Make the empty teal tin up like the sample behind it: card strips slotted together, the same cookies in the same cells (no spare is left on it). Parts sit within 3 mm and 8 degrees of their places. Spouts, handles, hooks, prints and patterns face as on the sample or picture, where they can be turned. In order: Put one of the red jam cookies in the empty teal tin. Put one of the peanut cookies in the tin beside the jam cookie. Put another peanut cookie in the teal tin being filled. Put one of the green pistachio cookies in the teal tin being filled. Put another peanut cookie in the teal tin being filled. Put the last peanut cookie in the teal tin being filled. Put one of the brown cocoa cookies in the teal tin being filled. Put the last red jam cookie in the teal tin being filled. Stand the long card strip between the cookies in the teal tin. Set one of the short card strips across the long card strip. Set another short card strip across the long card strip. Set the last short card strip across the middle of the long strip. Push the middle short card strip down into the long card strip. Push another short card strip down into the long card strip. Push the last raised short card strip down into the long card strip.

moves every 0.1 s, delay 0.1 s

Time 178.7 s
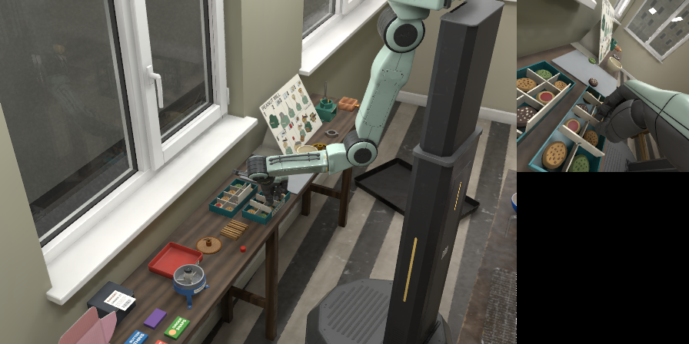C533 R509815687504600505551493586000t520548648i531563649m508564649r487551568e579741656

Rt501511496i498494498m499494497
Rt501500500i500499500m500499500
Rt500499500i500501500m500501500
hold
Rt500500499i500501500m500501500
Ri500501500m500501500
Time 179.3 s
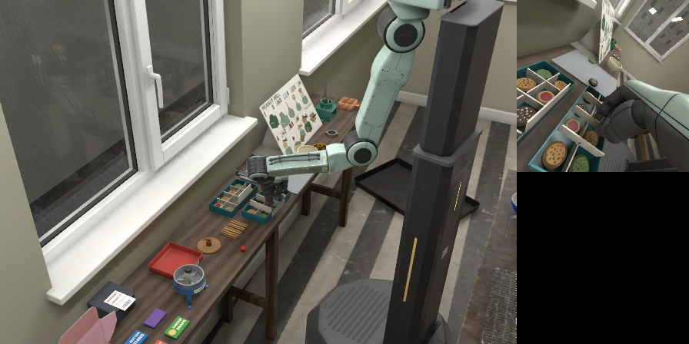C533 R509815686504600505551493586000t520546648i531565649m508565650r487551568e579741656

Rt500496500i500505500m500505500
Rt500496500m500504499
Ri500504500m500504500r500499502
Ri500502500r500498506
R500495500t500499501i500502501m500502501r500499506
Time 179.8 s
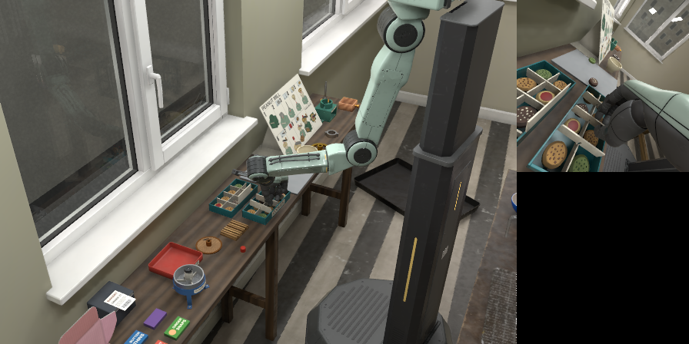C533 R509815687504600505551493586009t520542648i531570649m508570649r487551569e578741656

R500487500m500501500r500499507
R500483500m500501500r500499506
R501483500
R501488500r500499503
R500495500r500500501
